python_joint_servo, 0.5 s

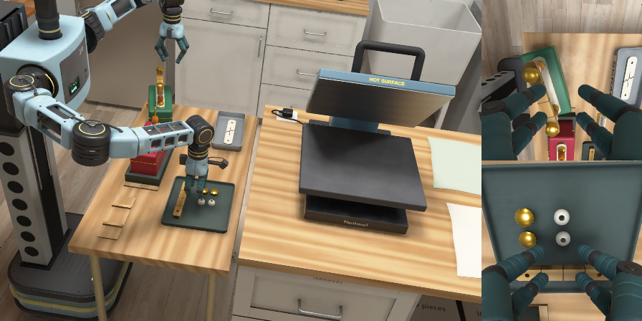R joints 88 37 -97 80 -90 81 -47, 544 -190 63, 0 0 -100, 0 -100 0, 33, tips 18 -25 131, 19 24 131, -19 24 131, -19 -24 131. L joints 114 72 -88 124 -69 106 55, 361 267 261, 0 0 -100, 100 -1 0, 35, tips 18 26 131, 19 -25 131, -19 -25 131, -19 25 131. Torso joints 654. Base. Camera 736 -1334 1090, -4 79 -61, 99 12 9
right.servo_j([1.539, 0.645, -1.700, 1.404, -1.568, 1.418, -0.814])
right.gripper.move(0.033)
right.move_thumb(0.018, -0.025, 0.131)
right.move_index(0.019, 0.024, 0.131)
right.move_middle(-0.019, 0.024, 0.131)
right.move_ring(-0.019, -0.024, 0.131)
left.servo_j([1.992, 1.261, -1.534, 2.171, -1.212, 1.853, 0.955])
left.gripper.move(0.035)
left.move_thumb(0.018, 0.026, 0.131)
left.move_index(0.019, -0.025, 0.131)
left.move_middle(-0.019, -0.025, 0.131)
left.move_ring(-0.019, 0.025, 0.131)
torso.move(0.654)
base.move(0.000, 0.000, 0.000)

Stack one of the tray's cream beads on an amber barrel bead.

right.servo_j([1.467, 0.629, -1.725, 1.365, -1.606, 1.342, -0.829])
right.move_index(0.019, 0.025, 0.131)
right.move_middle(-0.019, 0.025, 0.131)
left.move_thumb(0.018, 0.025, 0.131)
